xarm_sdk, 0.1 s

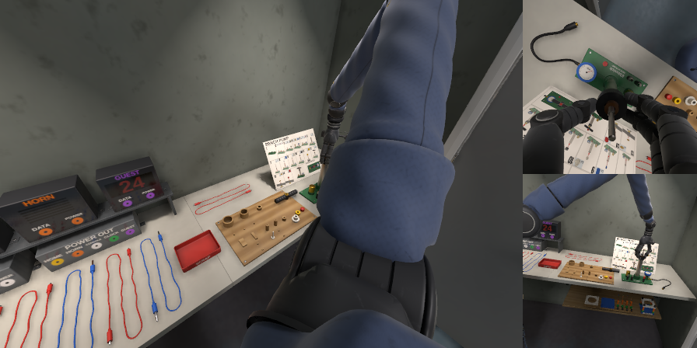R 287 -1033 205, 1 0 -100, -10 100 0, 39, tips 0 -31 176, 15 32 178, -15 29 178. Base. Head -57 33. Camera 101 -85 701, 45 -70 -55, -84 -54 0
arm.set_servo_cartesian([287.1, -1032.7, 204.6, -179.9, 0.4, -174.4])
arm.set_gripper_position(216)
arm.move_thumb(0.0, -30.5, 176.2)
arm.move_index(15.2, 31.9, 178.2)
arm.move_middle(-15.2, 29.4, 178.1)
base.move(0.0, 0.0, 0.0)
head.move(-57.3, 33.2)

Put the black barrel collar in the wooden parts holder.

arm.set_servo_cartesian([285.5, -1033.7, 205.8, -179.5, 0.0, -148.3])
arm.set_gripper_position(133)
arm.move_thumb(0.0, -11.4, 169.7)
arm.move_index(15.2, 14.8, 174.0)
arm.move_middle(-15.2, 14.0, 173.7)
base.move(0.0, -0.1, 0.0)
